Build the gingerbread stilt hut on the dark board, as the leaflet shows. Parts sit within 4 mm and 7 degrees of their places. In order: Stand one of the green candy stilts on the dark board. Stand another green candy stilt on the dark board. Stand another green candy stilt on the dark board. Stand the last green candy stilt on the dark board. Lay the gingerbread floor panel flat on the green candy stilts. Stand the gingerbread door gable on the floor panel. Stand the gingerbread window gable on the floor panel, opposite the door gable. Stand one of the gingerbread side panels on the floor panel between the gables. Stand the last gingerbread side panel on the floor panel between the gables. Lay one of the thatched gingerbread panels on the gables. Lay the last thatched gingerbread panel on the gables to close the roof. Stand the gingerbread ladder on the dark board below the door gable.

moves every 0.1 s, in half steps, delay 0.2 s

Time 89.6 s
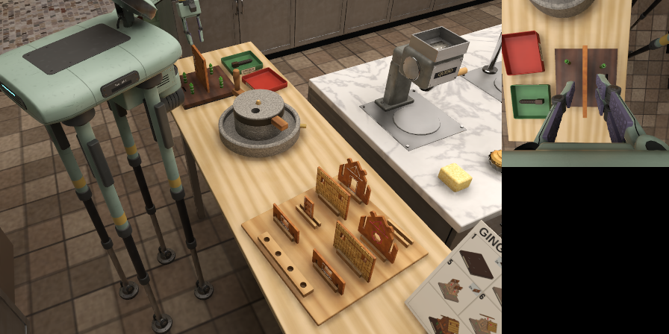C543 R434701658513595472409501459036e355680636

R502518493
hold
R500500500
hold
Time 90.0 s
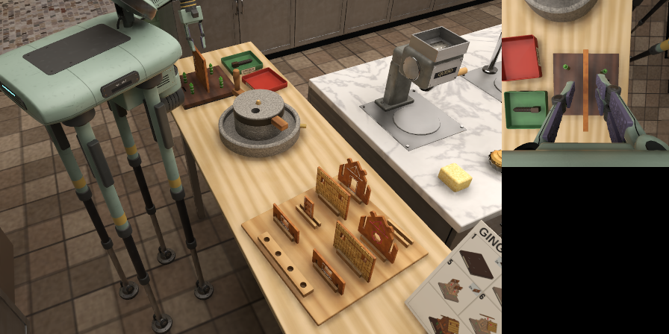C543 R436706656514594469409500459036e354683636

R502502499
R503514497
R503530492
R506544487
R506548483
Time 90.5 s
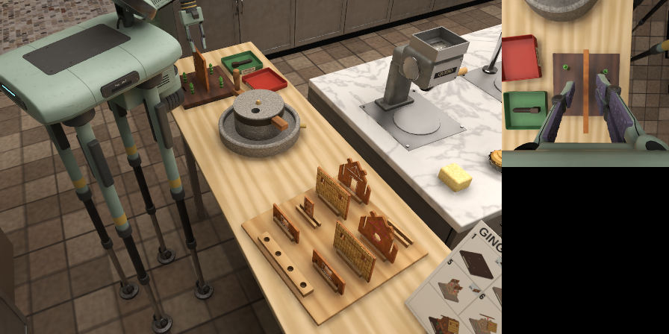C543 R436707656514594469409500459036e354684636

R505542485
R503532490
R502516495
hold
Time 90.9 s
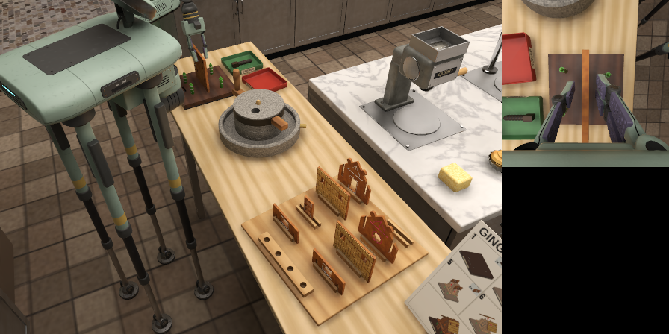C543 R437717653514594469409500459036e351690636

hold
R500498500500498500464
hold
hold
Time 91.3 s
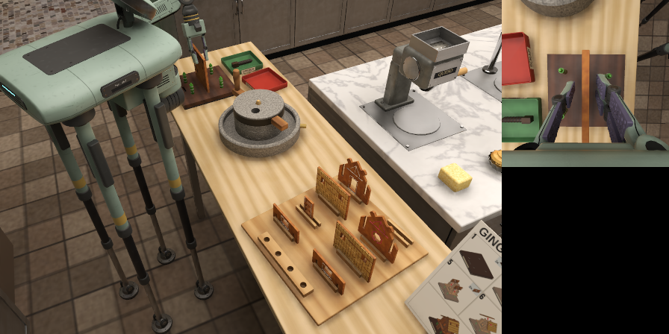C543 R437718652514594469409500459036e351690636

hold
hold
hold
hold
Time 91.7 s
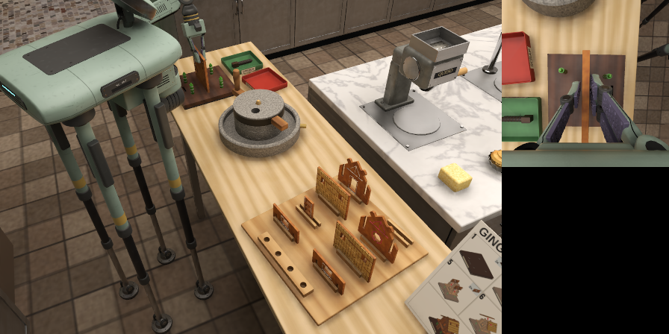C543 R437718652514594469409500458012e351690636

hold
hold
hold
hold
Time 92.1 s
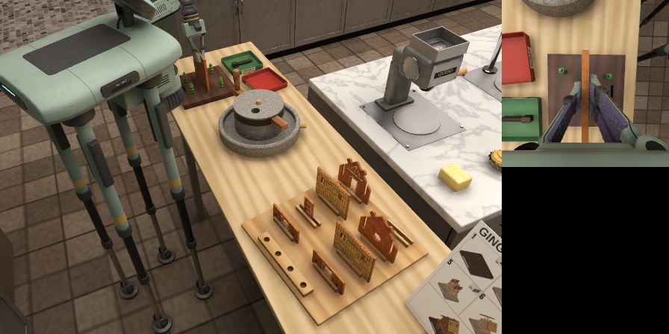C543 R437718652514594469409500458010e351690636

hold
R499502503
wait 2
R501486502e501486497
R501468502e505476496
R504450499496496501500
R509444496491492504500
R514454497484484508500
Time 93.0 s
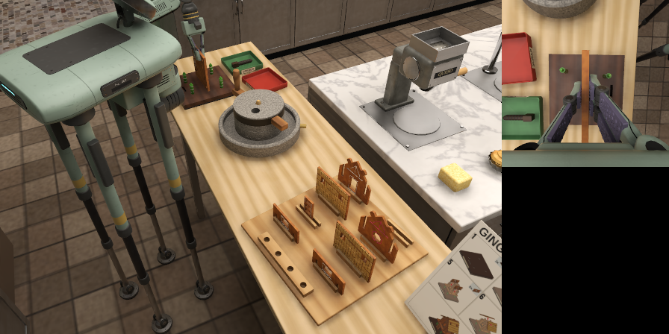C543 R437715653514594469409500458010e351688636

R514472497479478512500
R512484497475474514500
R510488498475472514500
R506490500475472514500
